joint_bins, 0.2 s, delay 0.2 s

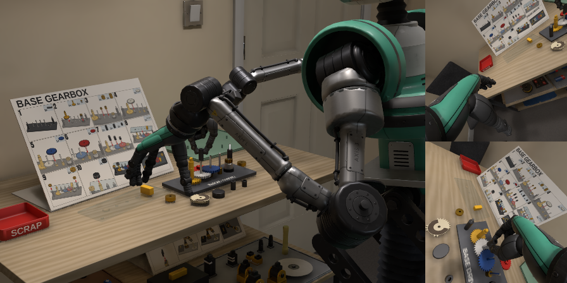R joints 86 27 -92 96 52 -53 46, 542 41 101, 3 3 -100, 83 56 4, 1, tips 16 36 124, 16 60 125, 7 45 63, -10 43 56, -22 42 51. L joints -21 33 58 134 63 -91 -8, 315 456 174, 0 0 -100, -100 0 0, 96, tips 15 12 123, 21 -106 124, 4 -106 125, -13 -107 122, -28 -104 102. Torso joints 232. Base. Camera -413 1284 580, 57 -77 -28, -80 -59 0

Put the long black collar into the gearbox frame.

123 127 127 125 123 132 129 0 128 128 128 128 128 128 128 128 128 128 128 128 128 128 128 128 128 128 128 128 128 128 255 128 128 128 128 128 128 128 128 128 128 128 128 128 128 128 128 128 128 128
